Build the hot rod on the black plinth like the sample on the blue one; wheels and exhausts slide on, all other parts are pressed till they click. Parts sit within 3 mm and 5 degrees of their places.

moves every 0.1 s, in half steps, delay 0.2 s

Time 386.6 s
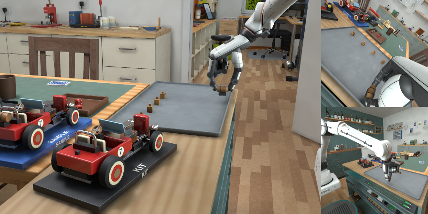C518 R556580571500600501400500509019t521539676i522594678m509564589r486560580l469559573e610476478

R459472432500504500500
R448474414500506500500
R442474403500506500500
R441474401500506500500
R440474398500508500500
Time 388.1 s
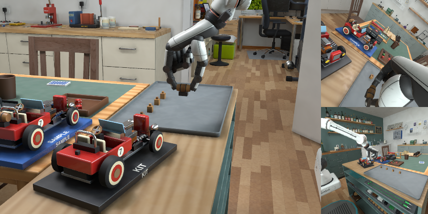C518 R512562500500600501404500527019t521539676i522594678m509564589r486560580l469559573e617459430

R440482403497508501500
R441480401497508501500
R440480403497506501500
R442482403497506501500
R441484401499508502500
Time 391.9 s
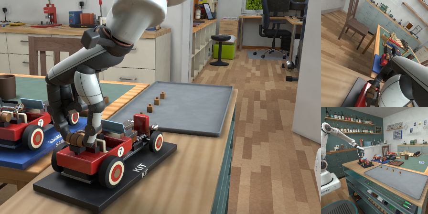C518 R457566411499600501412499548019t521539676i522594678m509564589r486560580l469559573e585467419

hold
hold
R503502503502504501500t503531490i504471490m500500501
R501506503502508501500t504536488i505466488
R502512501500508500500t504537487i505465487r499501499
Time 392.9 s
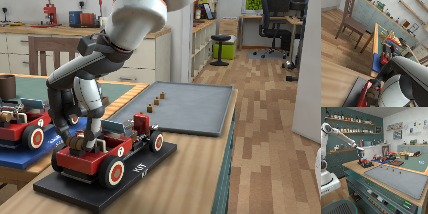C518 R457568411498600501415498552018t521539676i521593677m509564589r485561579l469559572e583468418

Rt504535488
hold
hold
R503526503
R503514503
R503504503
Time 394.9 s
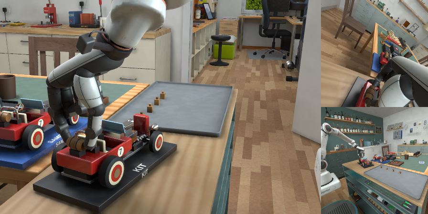C518 R457567412499600501415498552024t521535676i521596678m509564589r485561579l468559572e584467418

Rm500500509r500498506l501499504
Rm500500508l502498508
Rm500499507r500500503
R504496501l501499506
R504484501m499500502r500500503l501500503
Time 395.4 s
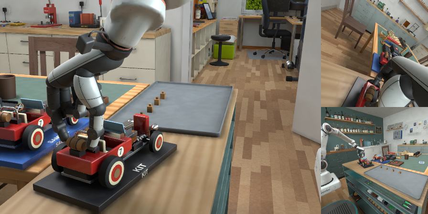C518 R457567411499600501415498552032t521529676i521603678m509562602r486558587l469556580e584468418

R502470501t500497500i500504500r500500503
R502458501t500494500i500506500r500500503
R506454500m500500501
R514460502r500499502
R528470505i500501500
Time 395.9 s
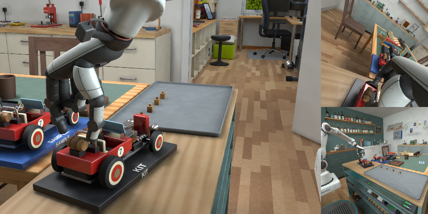C518 R457561411499600501415498552038t521525676i522608678m508562605r486558592l470555585e586466418

R553484506
R576488509
R595494510498500499500
R606498510
R610504512
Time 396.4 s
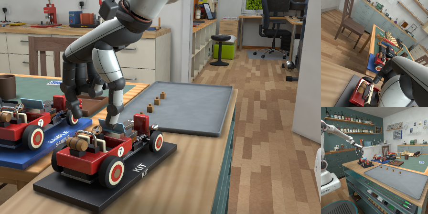C518 R468555412498600501415498552041t521524676i522609678m509562606r486557594l470555585e597462421

R607506513499500497500
R591508511
R571510507500500496500
R546512503
R526510504
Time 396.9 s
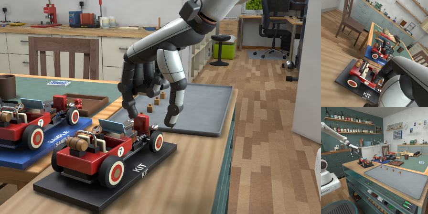C518 R495556415498600500415498552041t521523676i522609678m509562606r486557594l470555585e622459426

R512506503
hold
hold
hold
hold
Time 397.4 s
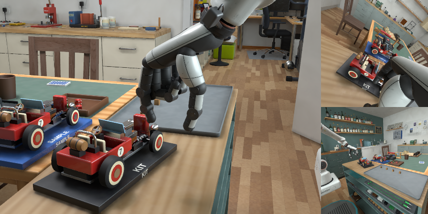C518 R502558415499600500415499552041t521523676i522609678m509562606r486557594l470555585e628459428

hold
hold
hold
hold
hold
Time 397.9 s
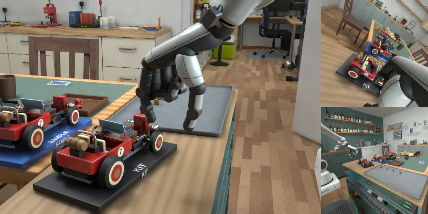C518 R502558415500600500415500552041t521523676i522609678m509562606r486557594l470555585e627459428

hold
hold
hold
hold
hold
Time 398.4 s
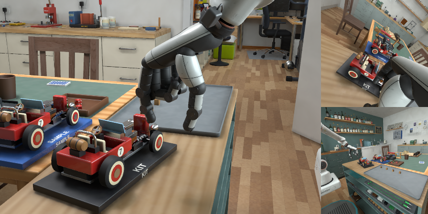C518 R502558415500600500415500552041t521523676i522609678m509562606r486557594l470555585e627459428

done
